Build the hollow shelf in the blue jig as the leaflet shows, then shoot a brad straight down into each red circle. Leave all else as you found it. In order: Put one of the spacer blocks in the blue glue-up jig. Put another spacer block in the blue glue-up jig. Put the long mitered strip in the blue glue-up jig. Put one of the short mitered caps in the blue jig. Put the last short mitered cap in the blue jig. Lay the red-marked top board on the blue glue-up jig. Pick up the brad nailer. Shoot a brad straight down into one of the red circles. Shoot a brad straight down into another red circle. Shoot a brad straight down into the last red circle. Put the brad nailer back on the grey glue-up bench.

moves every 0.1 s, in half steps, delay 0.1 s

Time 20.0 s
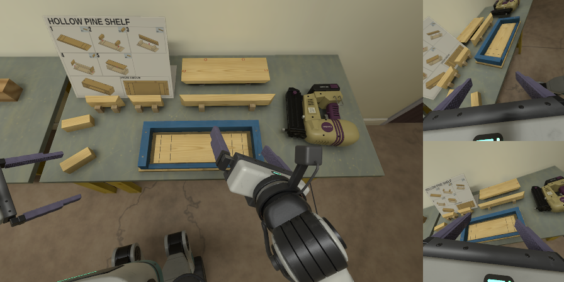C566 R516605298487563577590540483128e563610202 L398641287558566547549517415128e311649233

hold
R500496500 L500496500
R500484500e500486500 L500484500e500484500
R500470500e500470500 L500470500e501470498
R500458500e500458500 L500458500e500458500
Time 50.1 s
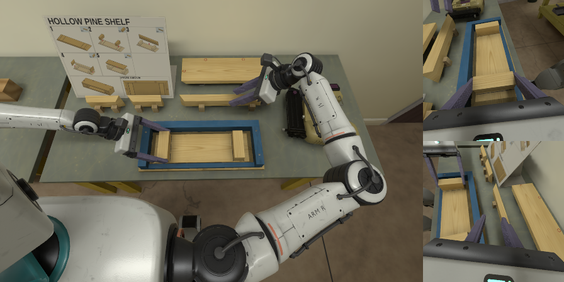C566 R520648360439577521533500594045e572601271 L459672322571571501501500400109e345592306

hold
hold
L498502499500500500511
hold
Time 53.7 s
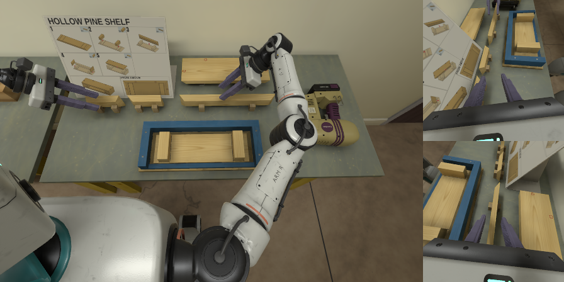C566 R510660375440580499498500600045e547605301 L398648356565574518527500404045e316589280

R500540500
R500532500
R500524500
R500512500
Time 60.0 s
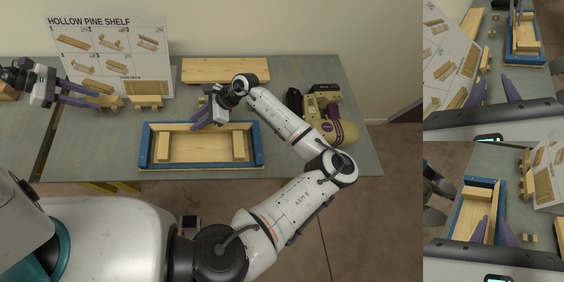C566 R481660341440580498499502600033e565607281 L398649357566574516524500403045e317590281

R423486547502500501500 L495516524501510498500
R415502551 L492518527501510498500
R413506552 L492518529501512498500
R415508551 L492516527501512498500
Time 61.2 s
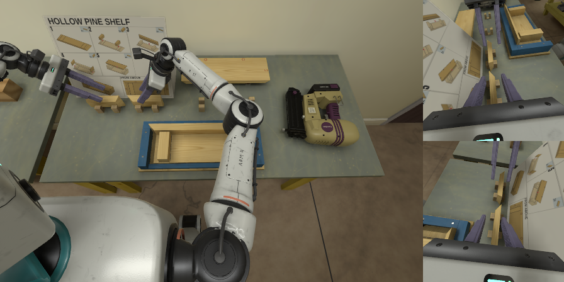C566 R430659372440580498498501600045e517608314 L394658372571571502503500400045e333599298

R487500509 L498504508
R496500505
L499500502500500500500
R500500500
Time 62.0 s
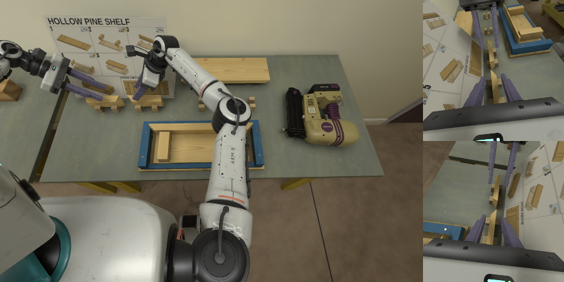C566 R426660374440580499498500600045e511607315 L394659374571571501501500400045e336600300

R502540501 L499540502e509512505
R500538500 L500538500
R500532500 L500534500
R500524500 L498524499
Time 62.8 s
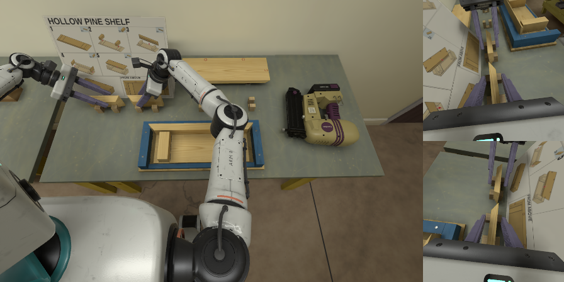C566 R426671374440580500499500600045e511613314 L394670374571571501501500400045e338605301

hold
hold
hold
hold
hold
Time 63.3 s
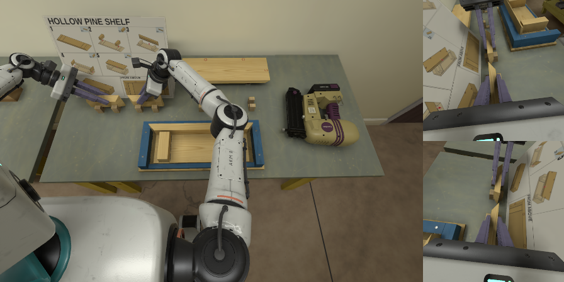C566 R426671374440580500499500600018e511613314 L394670374571571501501500400018e338605301

hold
hold
R500474500 L500474500
R502444501 L500446500
R504416499 L501418498
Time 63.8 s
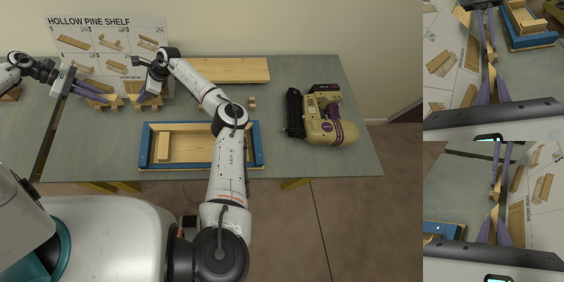C566 R426667374440580499499500600018e511612314 L394667374571571501501500400018e337604301

R509404496499504502500 L505404495500496500500
R531408486499514502500 L518406486500486500500
R555426476500524500500 L529422477500474500500
R573454469500530500500e607476468 L540452470501468498500e446462448
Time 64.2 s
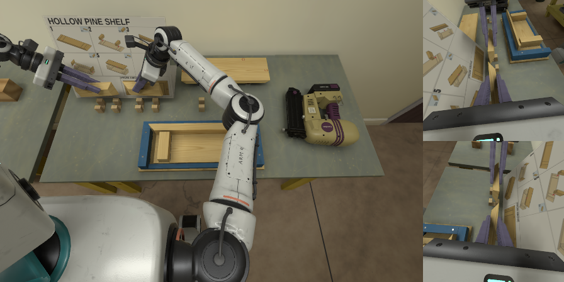C566 R431648373440580504507500600018e518603314 L396648372570571506509500400018e331595297

R582480467498532501500e607482457 L543480466501466498500
R586496466498534501500e601492449 L545496465499464498500
R587500464498536501500e595492442 L544500462498464499500
R586500462498536501500e586494437 L544498462498464499500
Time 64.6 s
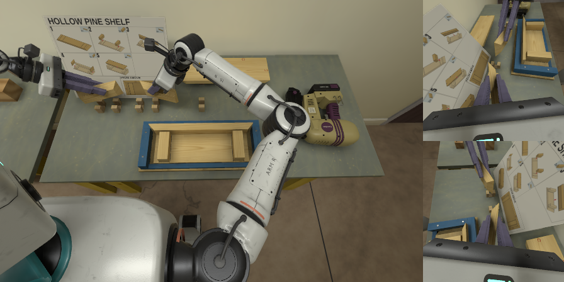C566 R449644366443579520532500595018e542600305 L405644365566571525535500406018e321588286

R586500462498534499500 L543498464499464498500
R582502467498532499500 L541500466499468498500
R577500470498532499500 L536500467498470499500
R573500470498530499500 L534500468498470499500e515464506
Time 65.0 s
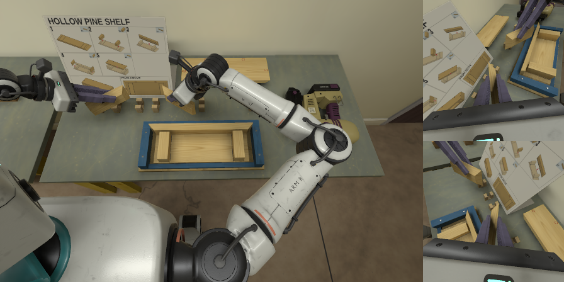C566 R467644358449579534556501583018e559598291 L414643357558570541557500418018e319579282

R573500470500530500500 L534500468498470499500
R575500469500530500500 L533502470498468499500
R582500467498532499500 L538500469498466499500
R589502465498536501500 L540498468501464498500
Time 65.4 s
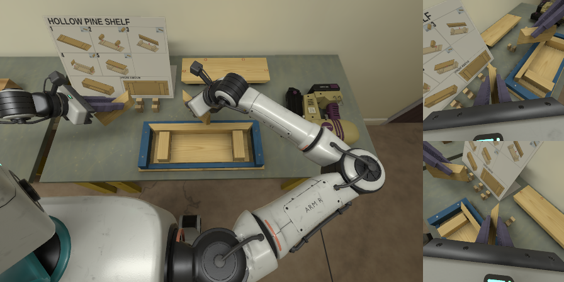C566 R484644351458579545574501568018e569597276 L422644350547571552574499433018e323574285

R591502463498536501500 L539498465501462498500
R589500463498536499500 L539498463501462498500
R589500463498536499500 L539498463501462498500e592490563
R592502461498536499500 L537500463501462498500e604486560
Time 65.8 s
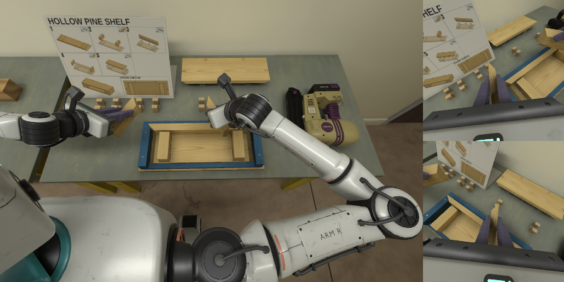C566 R503644343471579554589502545018e577595257 L431643342532570564590499456018e335575297

R592502461500536500500 L538500461500462500500
R592502461500536500500 L536502460498464499500
R589502463498536499500 L536504462498464499500
R581506464498532499500e494494432 L533506465500466500500
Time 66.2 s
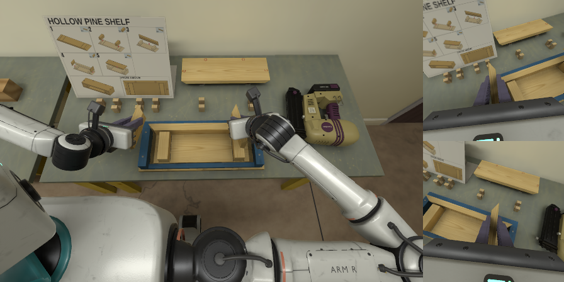C566 R524644334487579559598502519018e579592237 L439644334514570570598498482018e359573308

R566514471498526499500e492496446 L527512470500474500500
R547516480500518500500e495500459 L519516476500482500500
R524514490500510500500e495498480 L510514488500490500500
R507508498 L503510497
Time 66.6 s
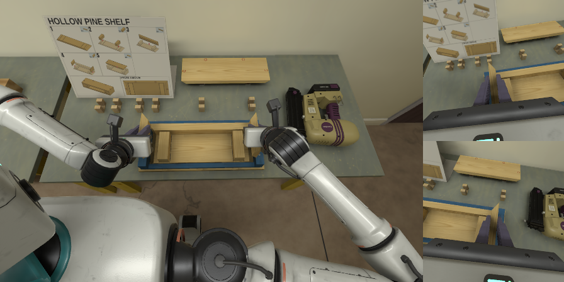C566 R536647329497580561600502502018e577591224 L444646328501570571600498500018e379575312

L499506502
hold
hold
R500520500501500498500 L498520499
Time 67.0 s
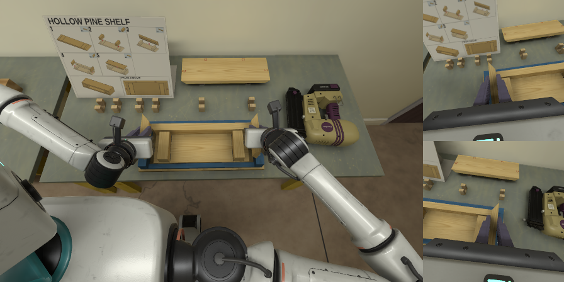C566 R537648329498580560600502501018e577591224 L444647328501570571600498501018e381576313

R499542502 L498542499
R499554504 L499556502501500498500e513526506
R503556505 L501558504
R506550510 L495552509
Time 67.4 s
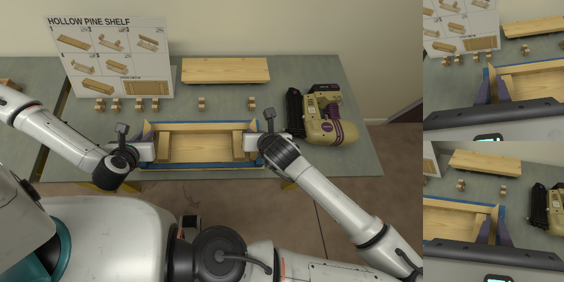C566 R537657329498580561600502501018e578590226 L444657328501570571600498501018e382580313

R508542515 L490542514
R507534510 L493534510
R503528505 L497528503
R500524500 L500524500
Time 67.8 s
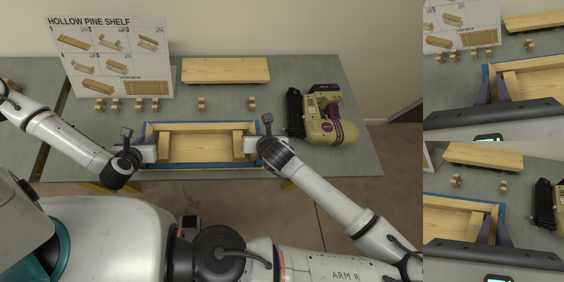C566 R538666332498580561600502501018e578591230 L443666330501570571600498501018e382586314

R498520499 L500520500
R498512499 L500512500
R499504498500498500500
hold
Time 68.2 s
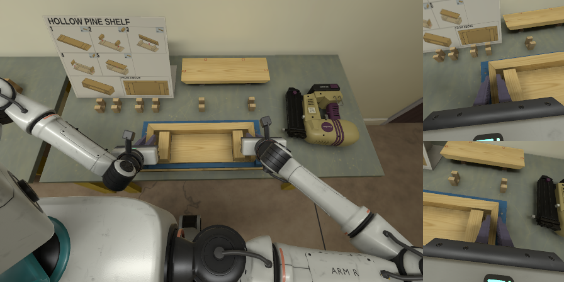C566 R538669332498579561600501501018e578591231 L443668330501570571600498501018e383589315

hold
R500500500500500500500 L500500500
hold
hold
hold
R500500500500500500515 L500500500500500500515
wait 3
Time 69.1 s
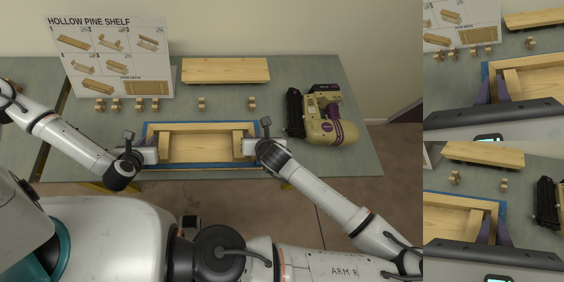C566 R538669332498579561600501501018e578591231 L443668330501570571600498501018e383589314

hold
hold
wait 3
Re499492502
Re498484508
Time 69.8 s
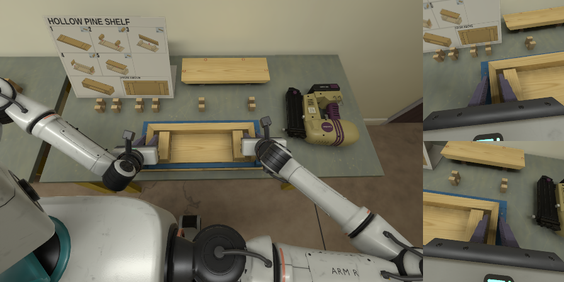C566 R538669332498579561600501501033e578591231 L443668330501570571600498501033e383589315

hold
Re500482506
hold
R500502500e500480508
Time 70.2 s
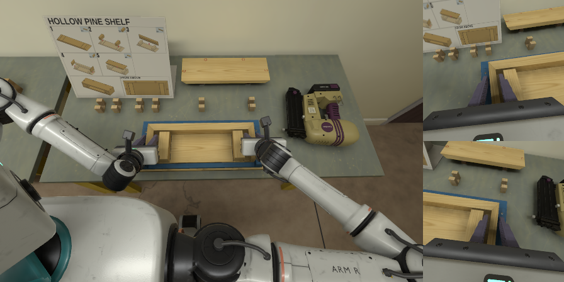C566 R538668332498579561600501501033e578588232 L443668330501570571600498501033e383588314

Re500480508 L500502500
hold
Re497484510
Re496478513
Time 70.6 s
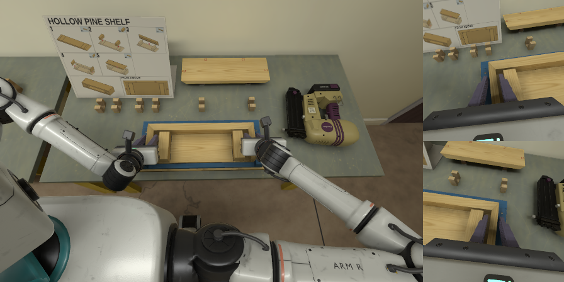C566 R538669332498579561600501501033e578585234 L443668330501570571600498501033e383588315

Re497478512
Re497480510
Re497480510
hold
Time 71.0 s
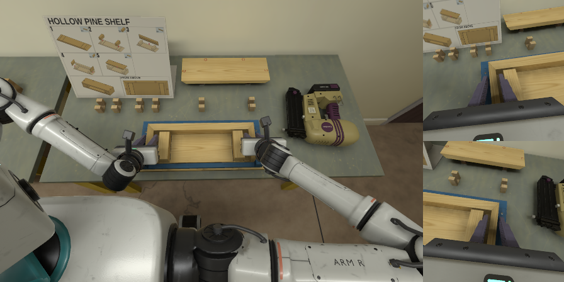C566 R538669332498579561600501501033e578580236 L443668330501570571600498501033e383588315

hold
R500496500
R501476498 L500492500
R498454501499502502517 L500480500
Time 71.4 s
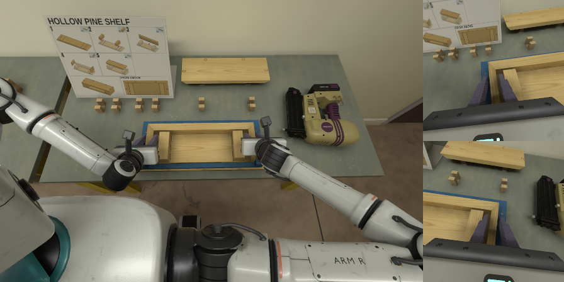C566 R538668332498579561600501501033e577578237 L443668330501570571600498501033e383588315

R494440515499506510500 L500466500
R491438533501510519500 L498458499
R487456546501514527500 L490452506500504500500
R482482551500516531500 L478452512500508500540
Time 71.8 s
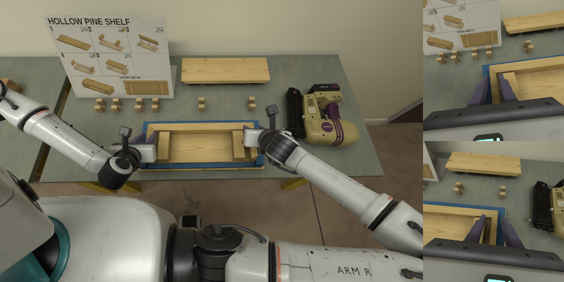C566 R537657335495579561600508497050e576573235 L443662330501570571600497501033e381585314

R482496555502518532500 L468458518500510500540
R482500555502518532500 L463464521502512501540
R482498555502518532500 L458470524502512501540e423466478
R485498554502518532500 L456476525502514501529
